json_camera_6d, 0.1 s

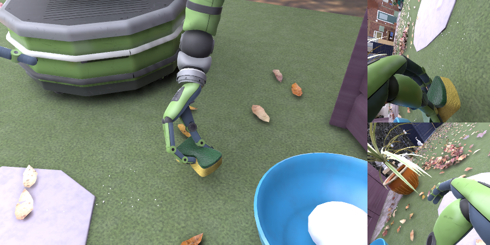R -305 -69 514, 85 52 -4, -42 63 -66, 118, tips 15 -28 141, 23 110 144, 6 110 144. L 30 68 698, 40 91 11, 77 -40 50, 42, tips 15 -7 146, 24 -65 145, 6 -64 145. Camera 559, -3 -79 -61
{"right": {"position": [-0.305, -0.069, 0.514], "rotation": [0.320, -0.575, -0.753, -0.416, 0.628, -0.657], "gripper": 0.118, "thumb": [0.015, -0.028, 0.141], "index": [0.023, 0.110, 0.144], "middle": [0.006, 0.110, 0.144]}, "left": {"position": [0.030, 0.068, 0.698], "rotation": [-0.497, 0.118, 0.860, 0.770, -0.398, 0.499], "gripper": 0.042, "thumb": [0.015, -0.007, 0.146], "index": [0.024, -0.065, 0.145], "middle": [0.006, -0.064, 0.145]}}

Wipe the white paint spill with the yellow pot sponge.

{"right": {"position": [-0.305, -0.069, 0.514], "rotation": [0.320, -0.576, -0.752, -0.416, 0.628, -0.658], "gripper": 0.118, "thumb": [0.015, -0.028, 0.141], "index": [0.023, 0.110, 0.144], "middle": [0.006, 0.110, 0.144]}, "left": {"position": [0.058, 0.068, 0.713], "rotation": [-0.492, 0.113, 0.863, 0.769, -0.408, 0.491], "gripper": 0.027, "thumb": [0.015, -0.011, 0.146], "index": [0.023, -0.060, 0.144], "middle": [0.006, -0.060, 0.144]}}
